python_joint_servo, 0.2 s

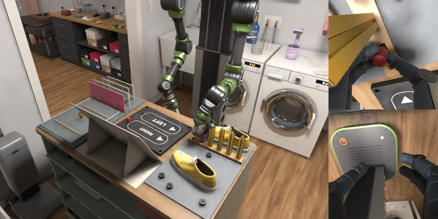R joints -5 -33 95 44 -65 75, 189 -142 708, 0 -1 -100, 0 -100 1, 50, tips 0 -34 146, 12 33 146, -12 33 146. L joints 8 0 108 22 -79 143, 498 247 925, -6 3 -100, 87 -50 -6, 10, tips 0 12 144, 12 -15 146, -12 -15 146. Torso joints 718. Base. Camera 1422 671 1748, -68 -48 -55, -58 81 0
right.servo_j([-0.089, -0.583, 1.661, 0.774, -1.143, 1.305])
right.gripper.move(0.050)
right.move_thumb(0.000, -0.034, 0.146)
right.move_index(0.012, 0.033, 0.146)
right.move_middle(-0.012, 0.033, 0.146)
left.servo_j([0.147, -0.007, 1.885, 0.386, -1.370, 2.495])
left.gripper.move(0.010)
left.move_thumb(0.000, 0.012, 0.144)
left.move_index(0.012, -0.015, 0.146)
left.move_middle(-0.012, -0.015, 0.146)
torso.move(0.718)
base.move(0.000, 0.000, 0.000)

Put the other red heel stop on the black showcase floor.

right.servo_j([-0.087, -0.583, 1.661, 0.774, -1.144, 1.304])
right.move_index(0.012, 0.033, 0.147)
right.move_middle(-0.012, 0.033, 0.147)
left.servo_j([0.050, 0.003, 1.924, 0.405, -1.444, 2.461])
left.gripper.move(0.000)
left.move_thumb(0.000, -0.007, 0.135)
left.move_index(0.012, 0.001, 0.139)
left.move_middle(-0.012, 0.001, 0.139)
